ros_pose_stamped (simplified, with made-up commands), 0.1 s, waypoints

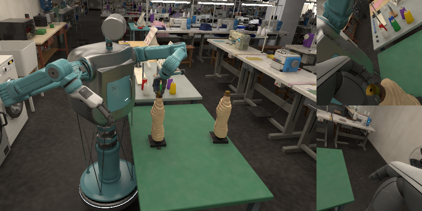R 418 -401 423, 0 31 -95, 100 0 0, 96, tips 15 -11 123, 21 103 125, 4 104 125. L 373 79 344, -1 0 -100, 93 -38 0, 20, tips 14 -30 124, 23 -64 125, 6 -65 125. Base. Camera 1009 -907 866, -48 75 -46, 83 56 4
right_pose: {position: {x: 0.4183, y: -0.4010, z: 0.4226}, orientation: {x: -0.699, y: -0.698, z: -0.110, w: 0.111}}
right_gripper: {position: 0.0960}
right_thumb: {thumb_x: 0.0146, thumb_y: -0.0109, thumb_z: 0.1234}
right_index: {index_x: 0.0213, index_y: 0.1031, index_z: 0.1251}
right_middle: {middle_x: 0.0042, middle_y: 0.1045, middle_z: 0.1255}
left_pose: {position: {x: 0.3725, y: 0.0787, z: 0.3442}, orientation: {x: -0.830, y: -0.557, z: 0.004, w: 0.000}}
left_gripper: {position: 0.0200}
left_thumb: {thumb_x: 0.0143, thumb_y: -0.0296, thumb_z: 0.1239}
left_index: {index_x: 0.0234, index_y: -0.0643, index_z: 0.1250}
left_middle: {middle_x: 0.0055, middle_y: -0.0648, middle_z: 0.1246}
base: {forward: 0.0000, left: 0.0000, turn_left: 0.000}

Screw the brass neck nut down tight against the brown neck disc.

right_pose: {position: {x: 0.4180, y: -0.4004, z: 0.4224}, orientation: {x: -0.700, y: -0.696, z: -0.113, w: 0.112}}
right_thumb: {thumb_x: 0.0147, thumb_y: -0.0115, thumb_z: 0.1237}
right_index: {index_x: 0.0214, index_y: 0.1037, index_z: 0.1246}
right_middle: {middle_x: 0.0043, middle_y: 0.1046, middle_z: 0.1255}
left_pose: {position: {x: 0.3720, y: 0.0796, z: 0.3432}, orientation: {x: -0.827, y: -0.562, z: 0.001, w: 0.000}}
left_gripper: {position: 0.0058}
left_thumb: {thumb_x: 0.0143, thumb_y: -0.0286, thumb_z: 0.1239}
left_index: {index_x: 0.0234, index_y: -0.0653, index_z: 0.1250}
left_middle: {middle_x: 0.0047, middle_y: -0.0649, middle_z: 0.1246}
base: {forward: -0.0002, left: -0.0001, turn_left: 0.000}
